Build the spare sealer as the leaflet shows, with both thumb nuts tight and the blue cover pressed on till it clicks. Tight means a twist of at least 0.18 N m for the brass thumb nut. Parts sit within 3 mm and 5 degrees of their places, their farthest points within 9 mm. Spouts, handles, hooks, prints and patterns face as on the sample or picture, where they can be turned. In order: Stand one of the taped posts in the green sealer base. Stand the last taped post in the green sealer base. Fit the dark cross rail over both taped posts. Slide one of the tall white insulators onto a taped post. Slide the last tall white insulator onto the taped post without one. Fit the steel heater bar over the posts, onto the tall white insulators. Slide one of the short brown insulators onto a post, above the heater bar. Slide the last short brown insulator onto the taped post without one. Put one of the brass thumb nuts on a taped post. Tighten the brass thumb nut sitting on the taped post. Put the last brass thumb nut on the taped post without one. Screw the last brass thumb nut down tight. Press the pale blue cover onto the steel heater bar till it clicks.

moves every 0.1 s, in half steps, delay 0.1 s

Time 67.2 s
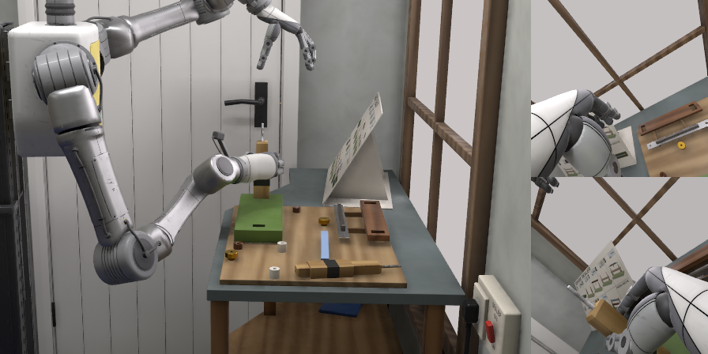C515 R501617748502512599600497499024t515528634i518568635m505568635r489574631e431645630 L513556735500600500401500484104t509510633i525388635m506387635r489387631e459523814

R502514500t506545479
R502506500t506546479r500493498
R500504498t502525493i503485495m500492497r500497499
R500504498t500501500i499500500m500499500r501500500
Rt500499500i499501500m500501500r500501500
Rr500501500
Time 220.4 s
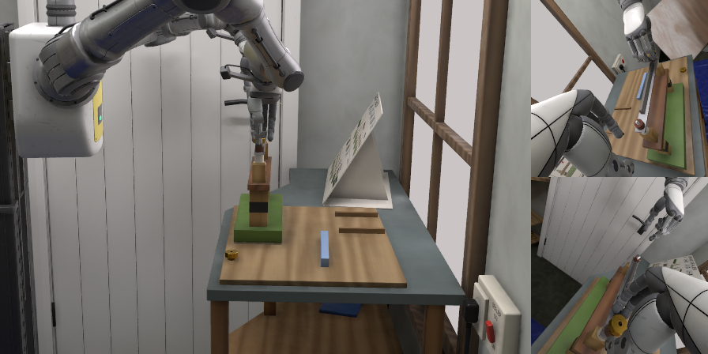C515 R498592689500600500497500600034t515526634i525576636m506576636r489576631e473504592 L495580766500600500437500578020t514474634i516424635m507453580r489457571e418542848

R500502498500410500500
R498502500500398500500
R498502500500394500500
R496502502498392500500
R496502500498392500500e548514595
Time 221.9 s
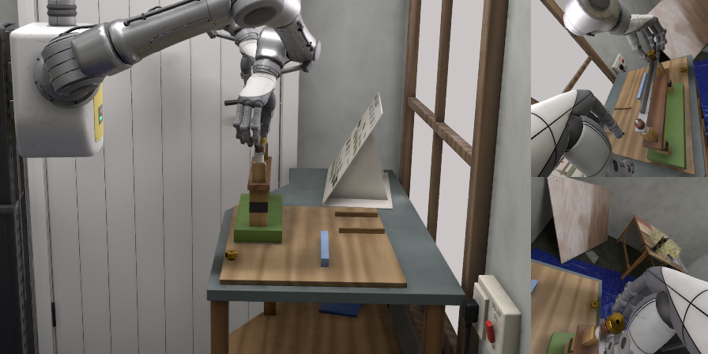C515 R498593689499600501456500410034t514525634i525576636m507576636r489576631e494512638 L495580767500600500437500578020t514474634i516424635m507453580r489457571e418542848

R500500496500392498500
R500500496500394498500
R498500498500410498500
R498500498500432498500
R500500498500462498500
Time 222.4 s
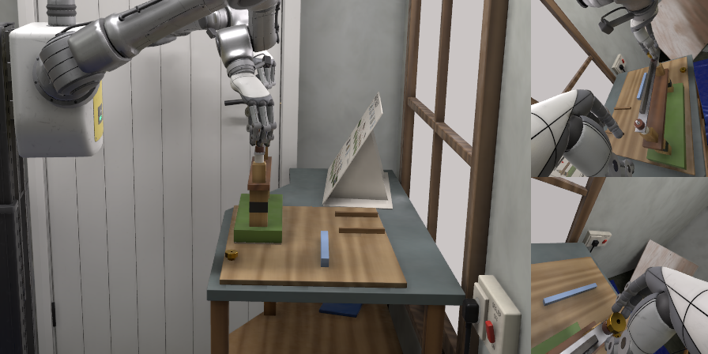C515 R498592689499600500551500414034t514525634i525576636m507576636r489576631e490504638 L495580766500600500437500578020t514474634i516424635m507453580r489457571e418542848

hold
R498502498500498500500
hold
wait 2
Ri500497500m500498500r500499500
Rt500503501i500494500m500495500r500496500
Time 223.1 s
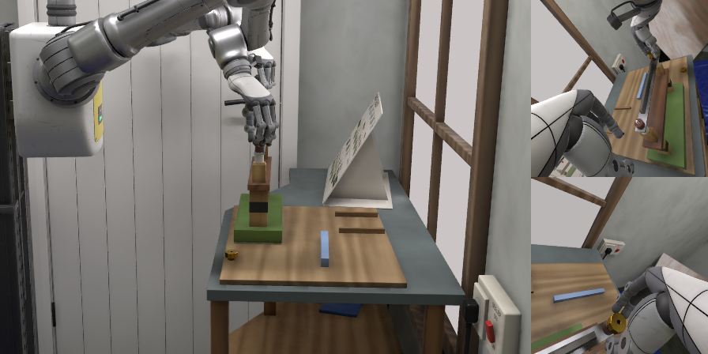C515 R498592689500600500560500420034t514525634i525576636m507576636r489576631e489503636 L495580767500600500437500578020t514474634i516424635m507453580r489457571e418542848

R498502498502502500500t501506501i500491500m500492500r500492500
Rt501509501r500490500
Rt502510500i500499499m500494500r500495500
Rt500503499i500495499m500498499r500495500
Rt501515494i499488496m499494497r500496500
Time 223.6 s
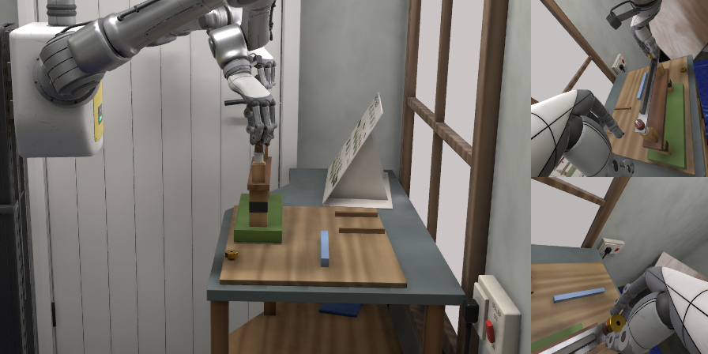C515 R498592689500600500559500419022t515531635i525569636m507569636r489566631e489503636 L495580767500600500437500578020t514474634i516424635m507453580r489457571e418542848

Rt502524491i498482495m499491496
R498502498500510498500t502524492
R498500496500524498500t502524492r500498500
R498502496500540500500t502525491i497484494e502502518
R500502496500554500500t502526491m500491497
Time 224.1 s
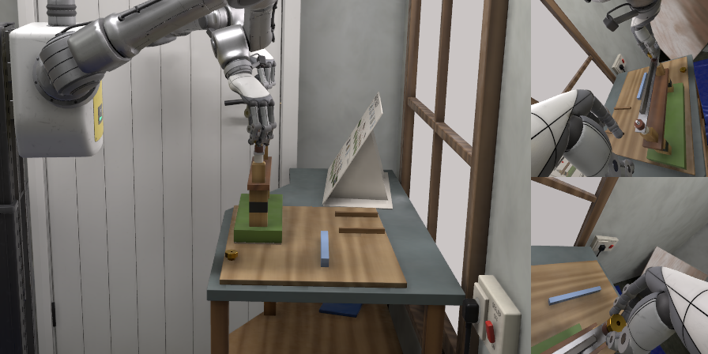C515 R498592689501600500550500413020t515532634i526567636m506568635r489562631e489503637 L495580767500600500437500578020t514474634i516424635m507453580r489457571e418542848

R500500496500562500500t503527490i497482493
R498502496500562500500t503531488i497481493m500490496
R498502496500552500500t503533487i497479492m500489495
R500500496500540500500t503532487
R498500496500524500500t503532487
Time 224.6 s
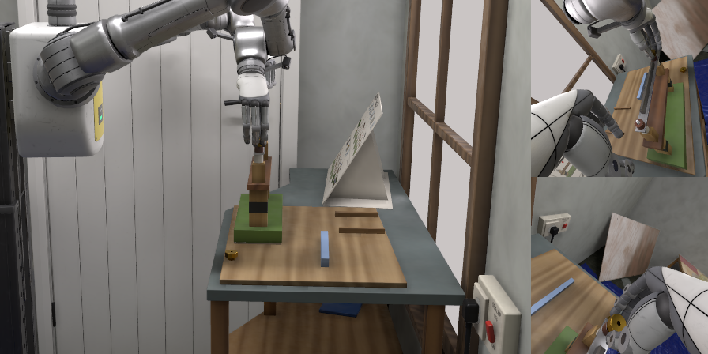C515 R498592689501600500506499400020t516532634i525567636m507568636r489561631e491507640 L495580767500600500437500578020t514474634i516424635m507453580r489457571e418542848

Rt502527490i498483494m499491496
Rt501523493i498485495m499491497
Rt501523493
Rt501523493
R500502498502508500500t502523492
R500502498502518500500t502523492
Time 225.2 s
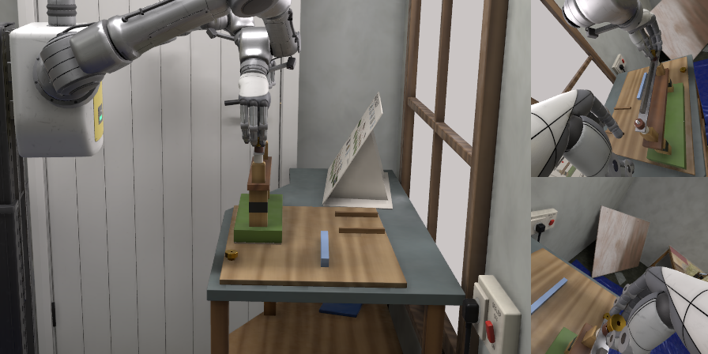C515 R498592689500600499495499400020t515532634i525567636m506569636r489561631e492508640 L495580767500600500437500578020t514474634i516424635m507453580r489457571e418542848

R500502496502532502500t501523492
R500502496500544502500t501523492
R500502498500550500500t501523492m500491496
R500502498500552500500t501523492
R498502496502544500500t501523492e503506490
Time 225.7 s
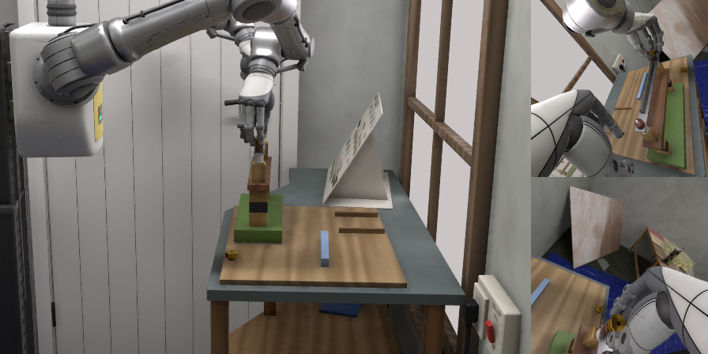C515 R498592689500600500466500406020t515532634i525567636m506569636r489561631e493511639 L495580767500600500437500578020t514474634i516424635m507453580r489457571e418542848

R498502496502532500500t501523492
R498500498500518500500t501523492
R498500498500508500500t501523492
Rt501525491
Rt502528490i497483494m499490496
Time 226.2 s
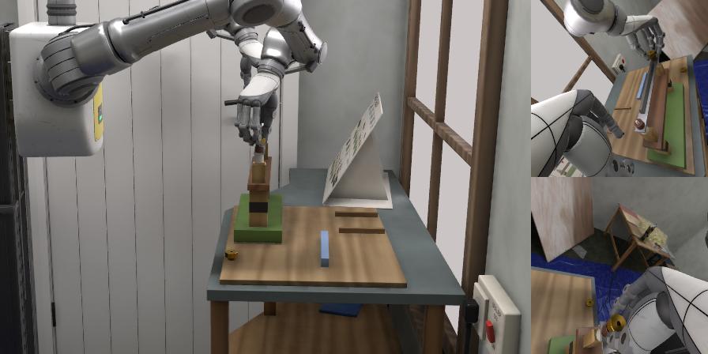C515 R498592689500600500443500418020t515532634i525567636m507569636r489561631e493512637 L495580767500600500437500578020t514474634i516424635m507453580r489457571e418542848

Rt503533487i497480492m499488495
R498502498500508500500t502532487
R498502498500520500500t502532487
R498500496500534500500t502530488i497481493
R498500496500544500500t501527490i497483494m500489496
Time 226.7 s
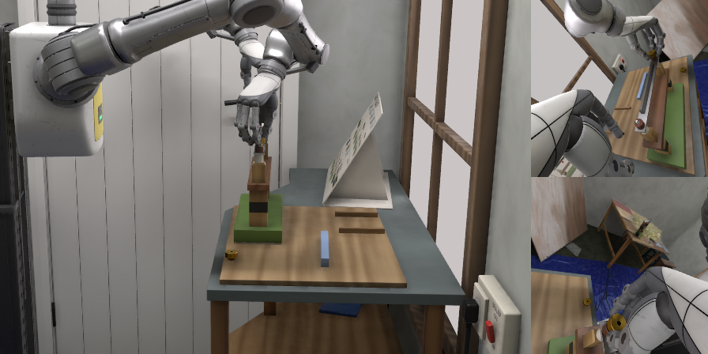C515 R498592689500600500436500423019t516533634i526567636m506569636r489561631e493512636 L495580767500600500437500578020t514474634i516424635m507453580r489457571e418542848

R500502496500550500500t501522492i497485495m500491496
R498502496502550500500t501522492
R498500496502544500500t501524492m500490496
R498500496502534500500t501528490i497483494m500490496
R498500498500518500500t502531488i497481493m500489496
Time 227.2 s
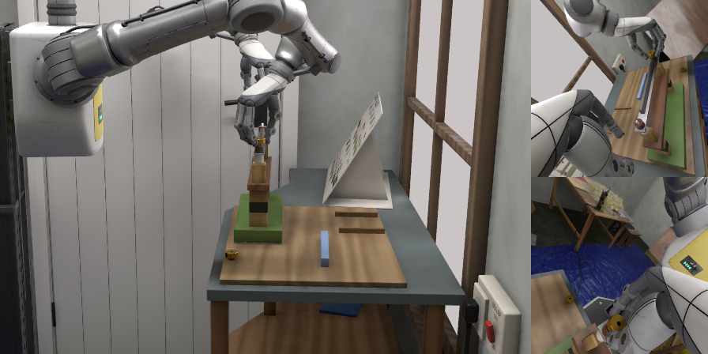C515 R498592688500600500410500455019t515532634i526567636m507569635r489561631e494515630 L495580767500600500437500578020t514474634i516424635m507453580r489457571e418542848

Rt502532487i496481492m500488495
R498500498500502500500t502532487
Rt502532487i496481492m499488495
Rt502532487
R498500498502508500500t502532487
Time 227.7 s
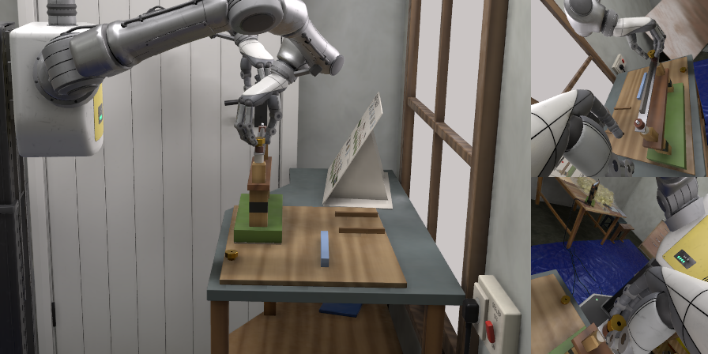C515 R498592688500600500408500461019t516532634i525567636m507569636r489561631e494515628 L495580767500600500437500578020t514474634i516424635m507453580r489457571e418542848

R498500498502520500500t502532487e497496490
R498500496500534500500t502532487
R498500496500544498500t502532487
R498502498500550500500t502532487
R498502498502552500500t502531487
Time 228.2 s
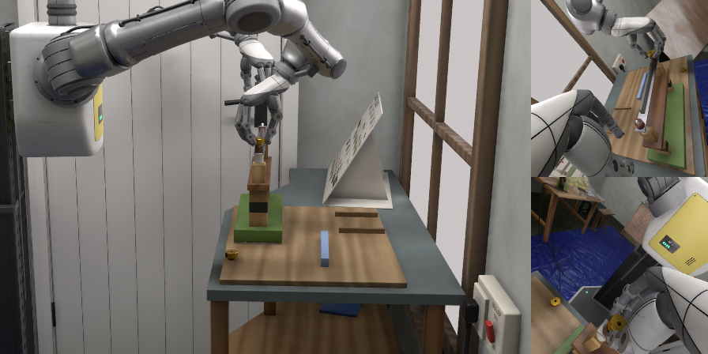C515 R498592688500600500401500485019t516533634i526566636m506569636r489561631e493515624 L495580767500600500437500578020t514474634i516424635m507453580r489457571e418542848

R498500498502544500500t502531488
R498500498502534500500t502531488
R498500498500520500500t502531488
Rt502531488
Rt502531488
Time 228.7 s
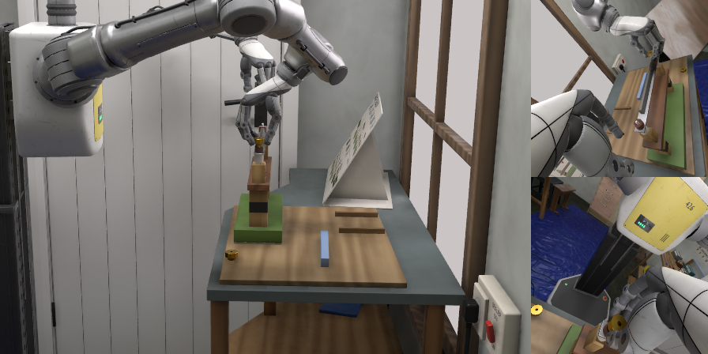C515 R498592688500600500401500514018t516533634i526566635m506569636r489561631e491515616 L495580766500600500437500578020t514474634i516424635m507453580r489457571e418542848

Rt501531488
R498500498502502500500t501531488
R498500498502512500500t501531488
R498500498500524500500t501531488
R498500498500540500500t501531488
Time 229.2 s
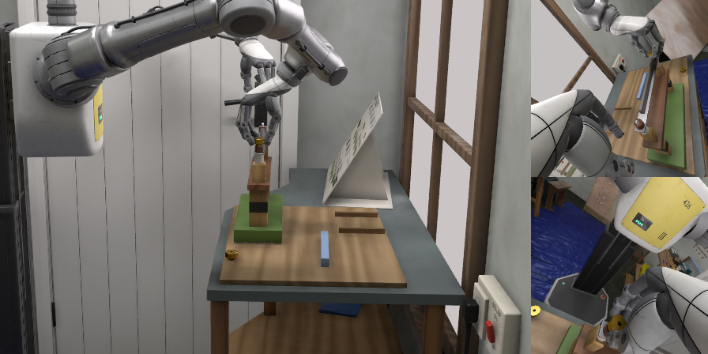C515 R498592688500600501402500520018t516533634i526566635m506569636r489561631e491516615 L495580767500600500437500578020t514474634i516424635m507453580r489457571e418542848

R498500498500554500500t501531487m500487494e481490462
R498500498500552500500t501531487
R498500498502540500500t501531487
R498500498502524500500t501531487i497482493
Rt501531487
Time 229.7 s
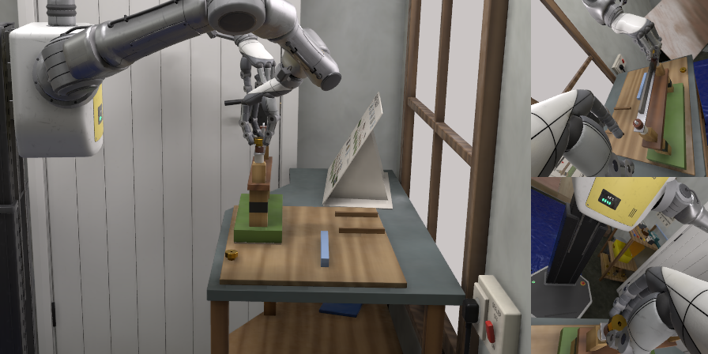C515 R498592688500600501416500555018t516533634i526565635m507569636r489561631e487514606 L495580766500600500437500578020t514474634i516424635m507453580r489457571e418542848

R498500500t501531487
R498500500500502500500t501531488
Rt501531488
Rt501527490i496485494m499488495
Rt500512497i498494498m499495498
Rt500500499i500501500m500501500
Rt500499500r500501500
Ri500501500r500502500
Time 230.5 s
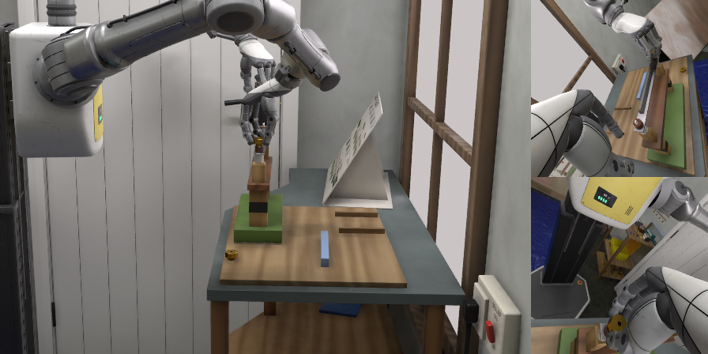C515 R498592688500600500417500556020t515532634i527566635m507570636r489561631e486514605 L495580766500600500437500578020t514474634i516424635m507453580r489457571e418542848

Rt500499500m500501500
Rt500499500i500502500m500502500r500503500
Rt499495500i500507500m500506500r500507500
Rt499493500i500513500m500508500r500514500
Ri498510500m499506500r500514500
Ri498505500m499502499
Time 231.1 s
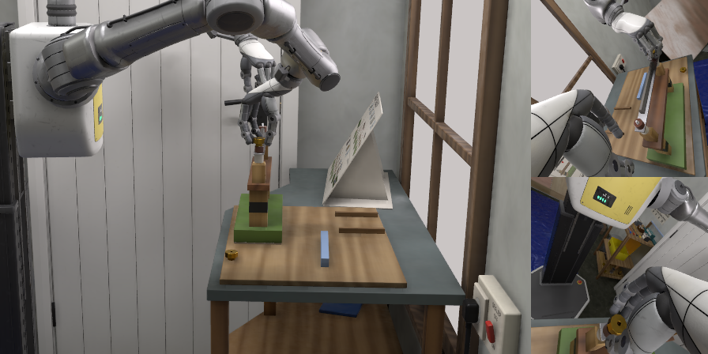C515 R498592688500600501418500557033t515526634i527574635m508576636r489569631e486514605 L495580767500600500437500578020t514474634i516424635m507453580r489457571e418542848

Rt500499500
hold
R498490498 L504500514
R498476498 L510500535
R498450498500498500500 L514502563
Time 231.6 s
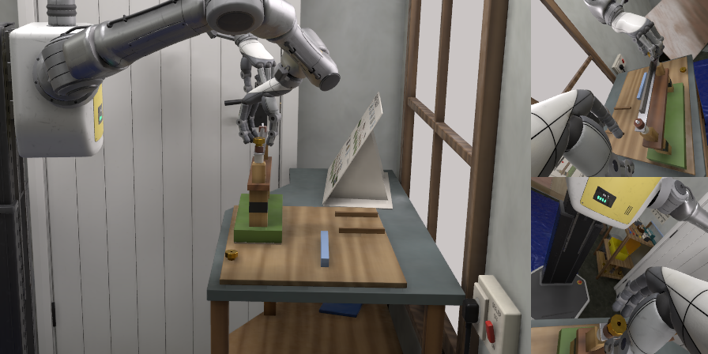C515 R498592688500600500418500557039t514523634i525579635m507578635r489579631e486514605 L495580767500600500437500578020t514474634i516424635m507453580r489457571e417542848

R496432497500496500500t500499500i500501500m500501500r500501500 L516502585
R484460470500486500500t500498500m500502500r500502500 L510500599
R470512433500476500500 L499500603
R463552410500470500500 L486500600
R462566406500466500500e485522458 L474500598
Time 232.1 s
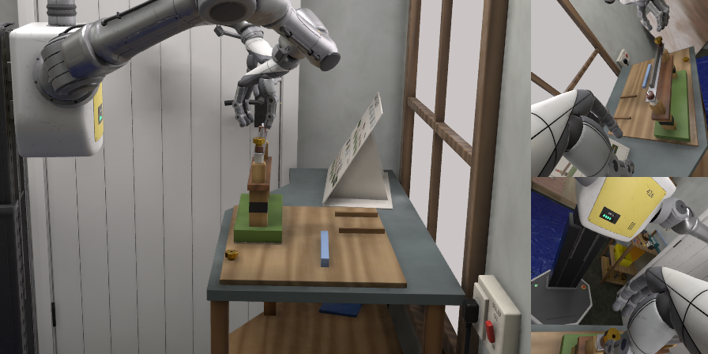C515 R496582684500600501414500551041t514522634i525579635m507580635r489580631e482510600 L498580787500600499437501578020t514474634i516424635m507453580r489457571e407540851

R463576414498464500500 L461500593
R466584422498464500500 L454502588e437462500
R470594435498466500500 L458500568e451466498
R477602444498466500500 L467500544
R483608460498464500500 L481502523
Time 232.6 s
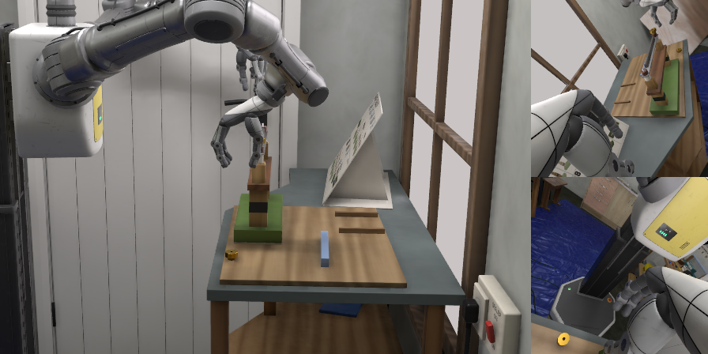C515 R487602662501600501402500521043t514521634i525580635m507580635r489581631e479518591 L489580813501600499437501578020t514474634i516424635m507453580r489457571e390532852

R488612469500466500500
R492610481500468500500
R492606487500472500500e535552540
R493586495500482500500
R496562497500492498500
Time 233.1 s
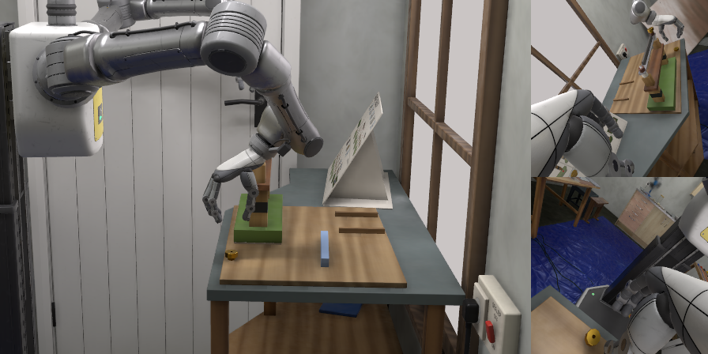C515 R484631655500600501400500491043t514521634i525580635m507580635r489581631e487532596 L487580816500600500437500578020t514474634i516424635m507453580r489457571e387530851

R498534498
hold
R498502498
hold
R498502498
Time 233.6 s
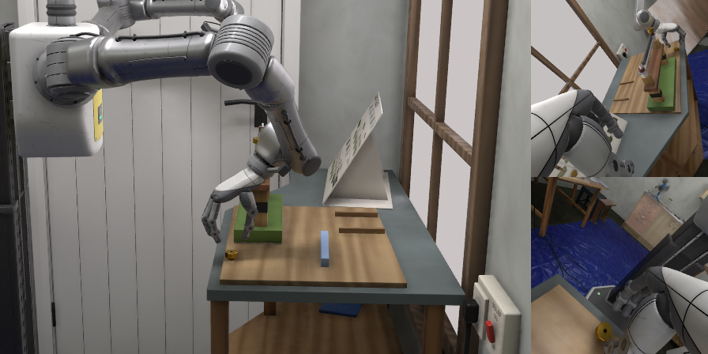C515 R484639654500600501401500488043t514521634i525580635m507580635r489581631e490537599 L487580816500600500437500578020t514474634i516424635m507453580r489457571e387530851

R500514498500502500500
R500530496498504500500
R498538496498504500500
R498536498
R498532498
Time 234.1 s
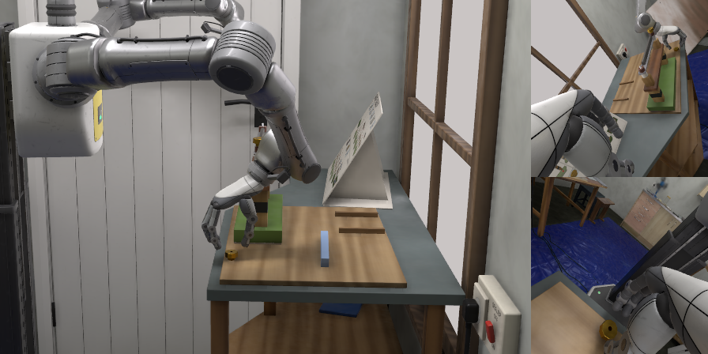C515 R484643654500600500401500490043t514521634i525580635m507580635r489581631e491540600 L487580816500600500437500578020t514474634i516424635m507453580r489457571e387530851

R498526498
R498516498
hold
hold
Rt500503500i499497500m500498500r500497500
Rt501506500i499493500m500494500r500494500
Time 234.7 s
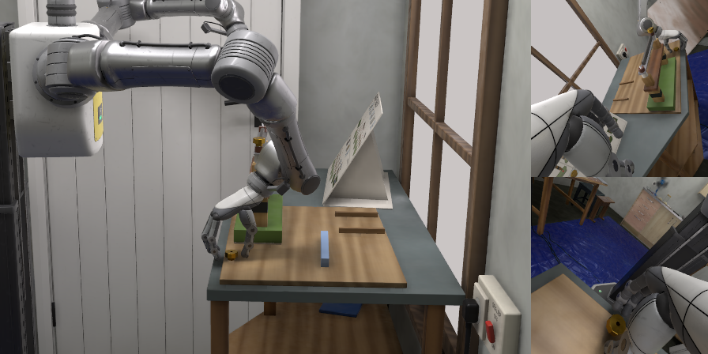C515 R484649654500600500401500490043t514521634i525580635m507580635r489581631e491544601 L487580816500600500437500578020t514474634i516424635m507453580r489457571e387530851

Rt501509500i500490500m500491500r500491500
Rt502511500i500489500m500489500r500489500
Rt502510500i500495500m500490500r500495500
Rt500499500i500497500m500496500r500495500
Rt500500499i500497499m500501500r500495500
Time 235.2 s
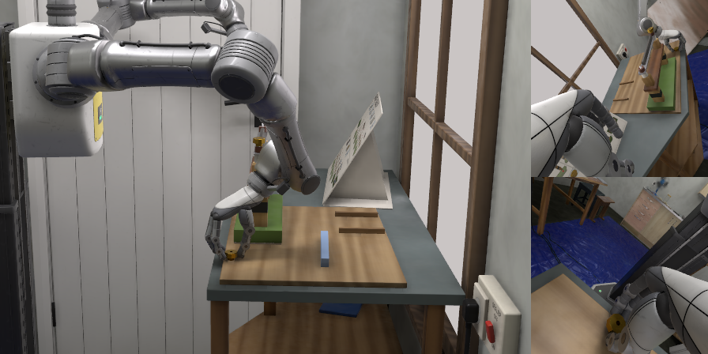C515 R484649654500600500401500490022t515531635i525570636m507569636r489569631e491543601 L487580816500600500437500578020t514474634i516424635m507453580r489457571e387530851

Rt501507498i499493498m500499499r500494500
Rt502516496i499491497m500497498
Rt502519495i499490497m500495498
Rt501517495
Rt501516496i498489497r500499500
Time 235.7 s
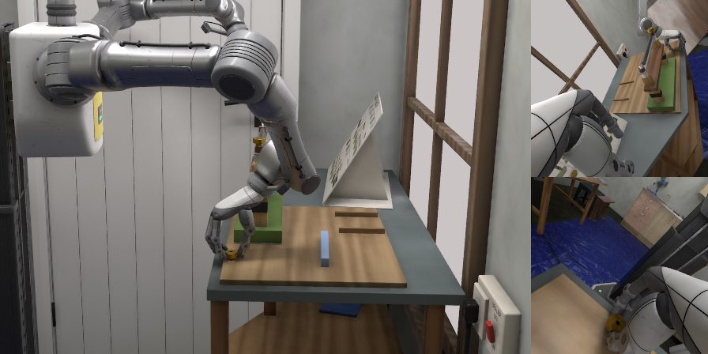C515 R484649654500600500401500490020t515532634i525568636m507568635r489563631e491543601 L487580816500600500437500578020t514474634i516424635m507453580r489457571e387530851

Rt501516496
Rt501516496
Rt501516496
R498496498t501516495
R497484494t501516495
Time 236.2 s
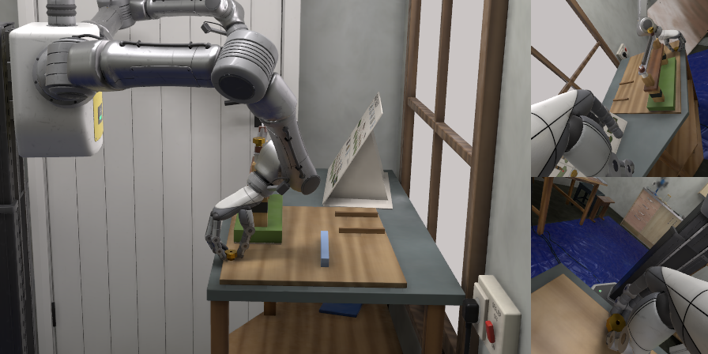C515 R484648654500600500401500490020t515532634i525569636m507568635r489562631e491543601 L487580816500600500437500578020t514474634i516424635m507453580r489457571e387530851

R497462492t501515495i499488496
R495436489500494500500t501515495
R492416485500488500500t501515495
R490406483500478502500t501516496e480432488
R492404485500468502500t501516496
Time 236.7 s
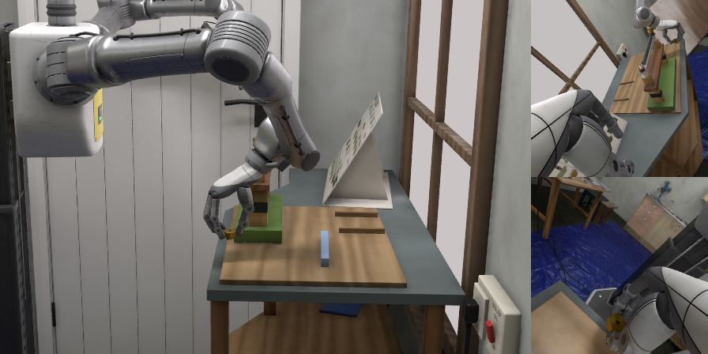C515 R483633652500600500401500484020t516532634i526568636m507568635r489562631e488535597 L487580816500600500437500578020t514474634i516424635m507453580r489457571e387530851

R492404485500462500500t501516496
R492408487498462500500t501516496
R491410489498462502500t501516496
R491410493498462502500t501516496e481440508
R490410499498462500500t501516495
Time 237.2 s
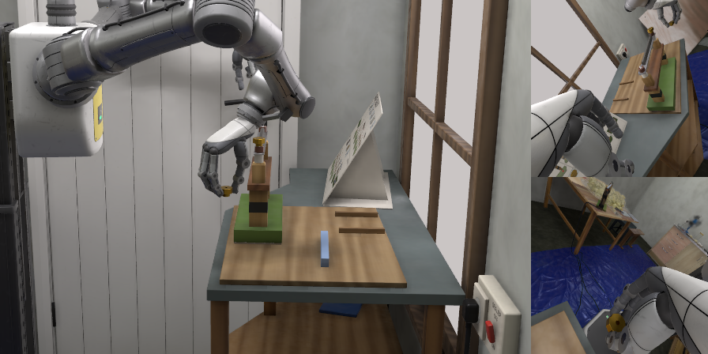C515 R481609649500600500412500453020t515532634i526568636m507568635r489562631e483519595 L487580816500600500437500578020t514474634i516424635m507453580r489457571e387530851

R487412512498462500500t501516495
R485420528498462500500t501516495
R486434548498460500500t501516495
R488460568498462500500t501516496
R492480584500462502500t501516496e530476597
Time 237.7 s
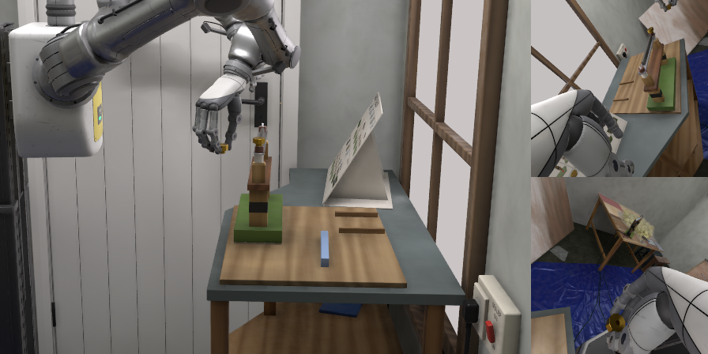C515 R478588656501600499433500426020t515532634i526568636m507568635r489562631e480506601 L487580816500600500437500578020t514474634i516424635m507453580r489457571e387530851

R501490591500462502500t501516496
R507492590500462500500t501516495
R511494587500462500500t501516495
R515494587502462500500t501516495
R519492586502462500500t501516495e508494594
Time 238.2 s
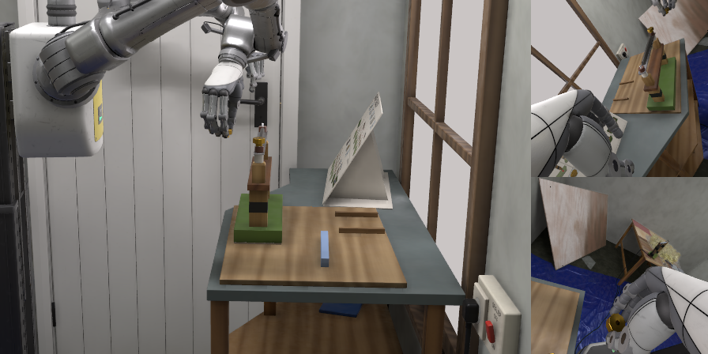C515 R480585677500600498459498409020t515532634i526568636m507568635r489562631e487502628 L487580816500600500437500578020t514474634i516424635m507453580r489457571e387530851

R521492586502462498500t501516495e501492593
R523494586502462498500t501516495e497494589
R523494586502462498500t501516496e483480591
R525494586502462500500t501516496e477478590
R525490586502462498500t501516496e478486583
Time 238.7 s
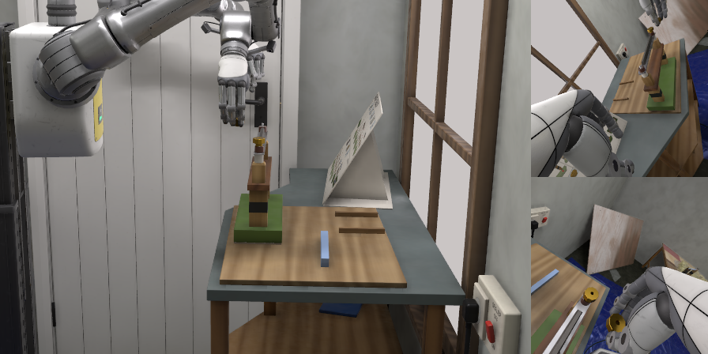C515 R486583703500600498496498400020t515532634i526568636m507568635r489562631e487500652 L487580816500600500437500578020t514474634i516424635m507453580r489457571e387530851

R525492586502462498500t501516495e470482582
R527494585502462498500t501516495e468484581
R527494585502462498500t501516495e473496572
R527496585502462498500t501516495e480510567
R527500587502462500500t501516495e480518567
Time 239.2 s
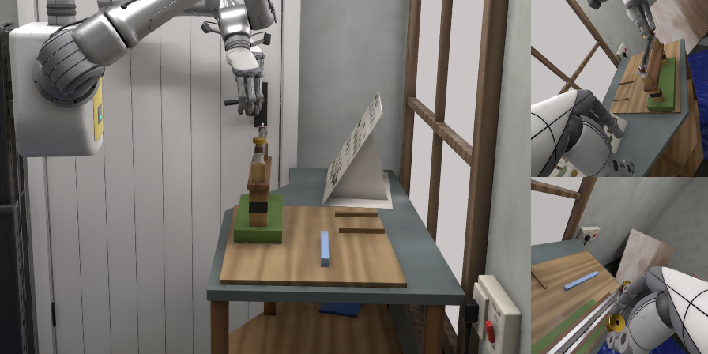C515 R493581726500600498530498404020t515532634i526568636m507568635r489562631e480497673 L487580816500600500437500578020t514474634i516424635m507453580r489457571e387530851

R529506589502466500500t501516495
R527518589502476498500t501516495
R523528576502484498500t501516496
R514536545t501516496
R508534517504498498500t501516496
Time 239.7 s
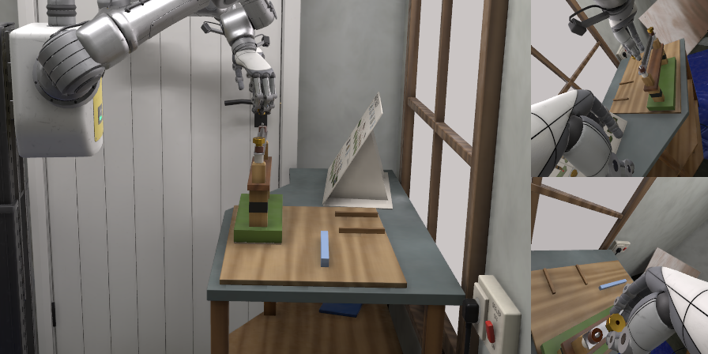C515 R499585748500600498551498414020t515532634i526568636m507568635r489562631e476505691 L487580816500600500437500578020t514474634i516424635m507453580r489457571e387530851

R502520500t501516495
Rt501516495
R500500496t502516495
Rt501516495
Rt501516495
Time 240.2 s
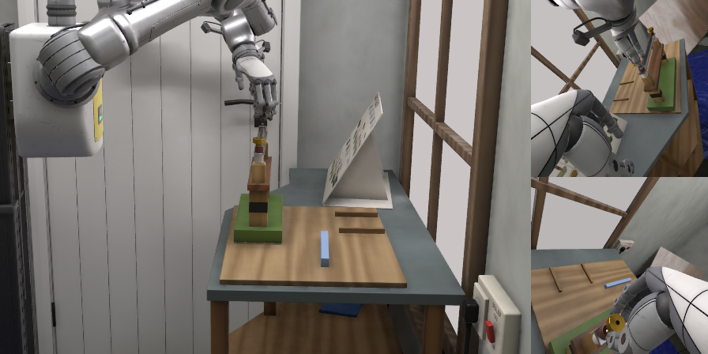C515 R500589750501600499551499414020t515532634i526568636m507568635r489562631e476508693 L487580816500600500437500578020t514474634i516424635m507453580r489457571e387530851

Rt501516495
Rt501516495
Rt501516495
Rt502516495
Rt502516495
Rt502516496
Rt502516496
R496502497t502516496
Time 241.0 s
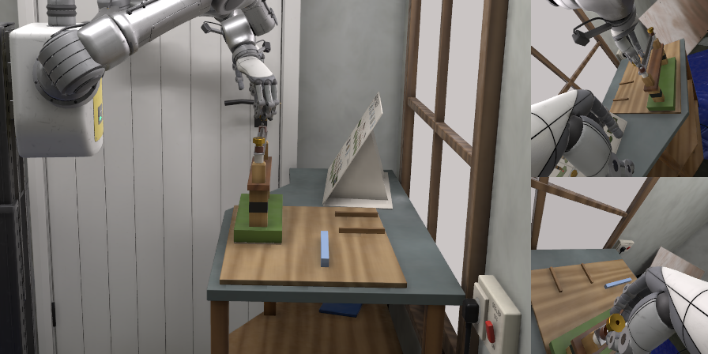C515 R500589750501600499551499414020t515532634i526568636m507568635r489562631e476508693 L487580816500600500437500578020t514474634i516424635m507453580r489457571e387530851

R493508495t502516495
R493514493t502516495
R495516495t502516495
R498514496t502516495
R498508498t502516495
